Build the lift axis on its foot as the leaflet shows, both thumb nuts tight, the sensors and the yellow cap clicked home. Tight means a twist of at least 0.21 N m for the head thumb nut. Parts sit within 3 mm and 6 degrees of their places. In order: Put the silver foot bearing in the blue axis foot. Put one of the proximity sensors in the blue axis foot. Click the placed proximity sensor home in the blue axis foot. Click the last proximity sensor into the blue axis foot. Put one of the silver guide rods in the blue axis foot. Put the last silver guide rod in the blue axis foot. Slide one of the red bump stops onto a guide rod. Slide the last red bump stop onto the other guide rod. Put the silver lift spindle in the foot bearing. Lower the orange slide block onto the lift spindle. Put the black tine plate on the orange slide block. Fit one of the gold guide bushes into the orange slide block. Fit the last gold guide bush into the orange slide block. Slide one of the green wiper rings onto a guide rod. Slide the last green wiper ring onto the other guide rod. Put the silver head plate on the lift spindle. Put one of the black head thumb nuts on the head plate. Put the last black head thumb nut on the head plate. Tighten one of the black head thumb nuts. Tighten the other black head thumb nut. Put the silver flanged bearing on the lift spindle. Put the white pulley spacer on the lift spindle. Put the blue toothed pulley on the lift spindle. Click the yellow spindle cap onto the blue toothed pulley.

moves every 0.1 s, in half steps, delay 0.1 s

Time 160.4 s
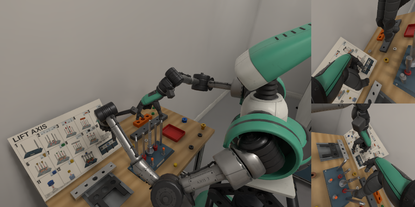C530 R495614414501600500400501503088t517493624i522603625m505589625r490541565l479539558e565599478 L454632404500600499531499405019t515477624i515430625m506457574r490460566l478461560e511624330

hold
hold
hold
R495506519498504501500t500508501i500492501m500496499
R487516542494510502500t500514501i500486501m500491499
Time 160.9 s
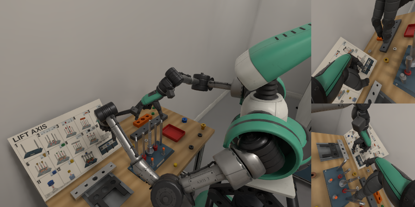C530 R495614414501600500400501503096t515488623i524606624m506606626r490541566l479539559e565599478 L454632404500600499531499405019t515477624i515430625m506457574r490460566l478461560e511624330

R479530574491516504500t500516501i500485501m500488500e532520541
R474544598489522505500t499511500i500489500m500487500
R473560611487526505500i500495500m500489500
R476570614487528505500i500497500m500495500
R485578613485528506500t500501500m500497500
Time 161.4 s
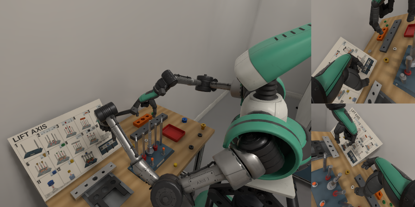C530 R489624435497600492402498519067t515506624i524587625m506589625r490541566l479539559e574606488 L454632404500600499531499405019t515477624i515430625m506457574r490460566l478461560e511625330

R488582609486530508500
R491586608488530507500e560534529
R492586610487528505500
R491582612485528506500
R490578611485528506500
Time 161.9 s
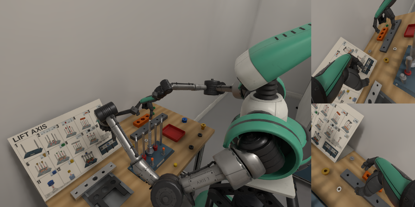C530 R485646464488597481411497545064t515507624i524586625m506587625r490541566l479539559e590616497 L454631404500600500531500405019t515477624i515430625m506457574r490460566l478461560e511624330

R489568607488526507500
R487560599492522506500
R488546579494514502500
R489534557496506502500
R493528529
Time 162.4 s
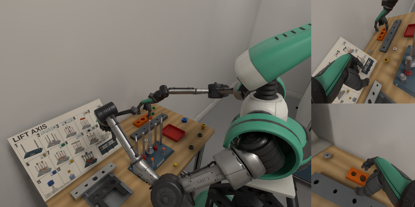C530 R481664491479594474422500562064t515507624i524586625m506587625r490541566l479539559e596622497 L454632404500600499531499405019t515477624i515430625m506457574r490460566l478461560e511624330

R498524510501502502500
R500514500e501500502
hold
R500498500
hold
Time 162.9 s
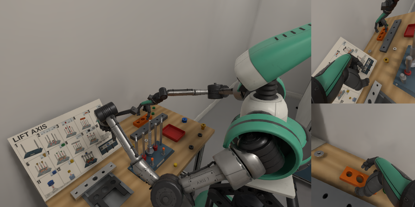C530 R480669495478594474423499564064t515507624i524586625m506587625r490541566l479539559e596622497 L454632404500600499531499405019t515477624i515430625m506457574r490460566l478461560e511625330

hold
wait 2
R500514500t500506500i500495500m500494500
R500528500499500498500t500512500i500489500m500489500
R499532498t500512500i500488500m500488500
R499528498t500504500i500498500m500499500
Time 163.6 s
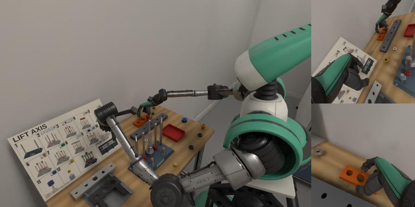C530 R480673495478594473423500564049t515515624i524579625m506579625r490541566l479539559e595623496 L454631404500600499531499405019t515477624i515430625m506457574r490460566l478461560e511625330

R500518500t501515498i499495499m500494499r500500498l500500498
Rt502529493i499487498m500488497r500500497
Rt503537489i498482496m500483495l501500497
Rr500500497
Rt503538488i498479496m499480494r500500497l501501498
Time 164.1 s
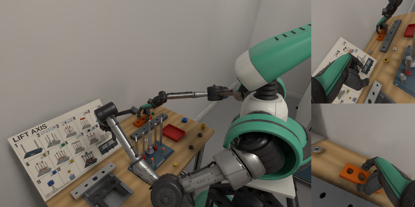C530 R480676495478594473423500564044t515518624i523577625m507577625r490541563l479539557e595625495 L454631404500600499531500405019t515477624i515430625m506457574r490460566l478461560e511625330

Rr500500497l500500498
Rm499481494r500500497l500500498
Rt503536489i499481496m499482495l500500498
Rt503533490i499483496m500484495r500501497l500501498
Rt502530492i499485497m500486496l500501498
Rt502528493i498486497r499501498l500501498 Li500499500
Rr499501498 Lt500504501i500494501m500500504
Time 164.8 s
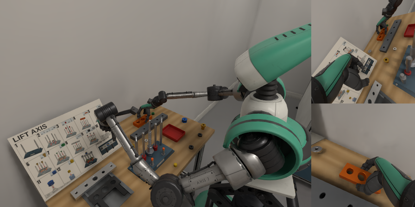C530 R480676495478594473423500564044t515517624i524576626m507576625r490541558l479541552e595625495 L454631404500600499531499405019t515477624i515430625m506457574r490460566l478461560e511625330

Rl500501499 Lt500515502i501487502m499495523
Lt500526501i503475501m498472544
Lt500529498i506476499m498448544
Lt500521497i507481497m501449525
Li505489498m502464507
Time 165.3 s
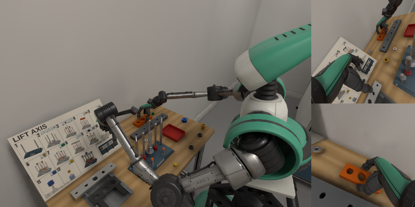C530 R480676495478594473423500564044t515517624i523576625m507576625r490542556l478542551e595625495 L454631404500600499531499405080t515505625i520402626m504419624r490460566l478461560e511625330

Lm502483500
hold
hold
hold
L500498500e494482481
Le491464463
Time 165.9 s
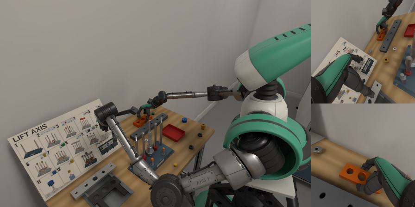C530 R480676495478594473423500564044t515517624i523576625m507576625r490542556l478542551e595625495 L454631404500600499531500405096t515512623i523394624m506394626r490460566l478461560e511625330

L500496500e489456459
Le491456463
Le492458466
L498498501e494456470
Le496462476
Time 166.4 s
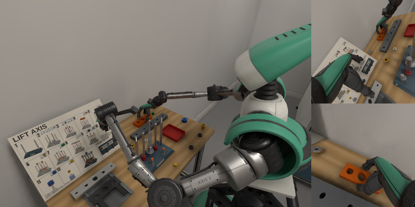C530 R480676495478594473423500563044t515517624i523576625m507576625r490542556l478542551e595624495 L454631404500600499530499405096t515512623i523394624m506394626r490460566l478461560e508614321

L500498500
hold
L500498500501500502500
Rt501529492i499485497m499486496r500501499
hold
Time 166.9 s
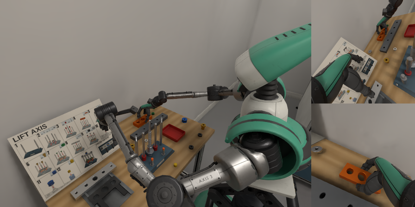C530 R480676495478594473423500563044t515517624i523576625m507576625r490542556l478542551e595624495 L454631404500600499531499405096t515512623i523394624m506394626r490460566l478461560e507609318

hold
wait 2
R502482499 Lt500490502i500510502m500505500
R502464499 Lt500485502i500515502m500511500
R497450499 Lt500487501i500513501m500511500
R500450494 Lt500497500i500503500m500510500
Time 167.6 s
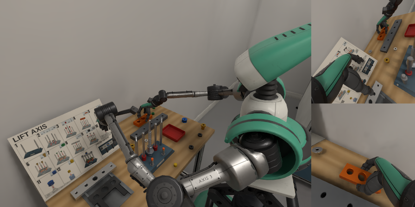C530 R480673495479594473423500564044t514517624i524576625m506577625r490543556l478542551e595624496 L454632404500600499531500405087t515503625i523403626m506399626r490460566l478461560e507609318

R501442478 Lt500498500i500502500m500505500
R505434461t504530492 L502500499t500499500i500499500m500499500
R505416446 L507498497504496494500t500494500i500502500m500500499r500500499l501500499
R505400435e486470508 L512496493510492487500t500499500m500502500r499500500l501500500
R506390428e478466505 L521492487517486478500t500499500i500500499r500500499
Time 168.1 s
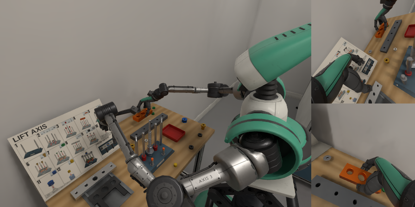C530 R481657487478594474423500564044t514517624i524576625m506577625r490543556l478542551e595620498 L455631404502600500532500405074t515496625i523408626m506407625r490460566l479461560e508609317

R508390425e473468498 L529492481523480467500t500502499r500500501
R510396415e466470492 L534490477527474461500t500499500i500499500m500501500r501500500
R515406407e462472488 L538490477530472459500t500501500i500501500r500500501
R518418399e460474482 L540492477530472457500r499500500
R520424392e455474476 L539492475530472457500
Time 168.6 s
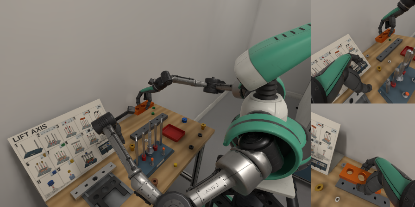C530 R484630466479594474423500563044t514517624i524576625m506577625r490543556l478542551e588612497 L463629400528593524551507414072t515496625i523409625m506410625r491460566l479461560e513612307

R524432386500500500500e450476469 L538492477530472457500
R527440384e448478463 L538494477529474460500e543488438
R526446383e445476456 L533494482525478466500r501500500
R527452384e443474448 L529494486521482472500
R527460393e450476449 L519498490515488479500
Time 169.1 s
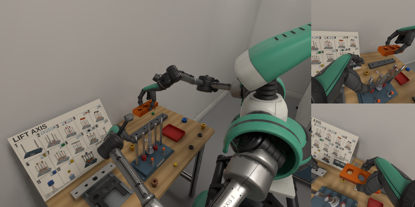C530 R490614436478594474423500564044t514517624i524576625m506577625r490543556l478542551e574606488 L474626396549568555573503431072t515497625i523410625m506410625r490460566l479461560e524610291

R524466407498498501500e461468458 L512500493510492487500
R517476432e474460474 L507498497504496494500
R512488456e486460488
R506506478500500500500e498472501
R502518495e505490507
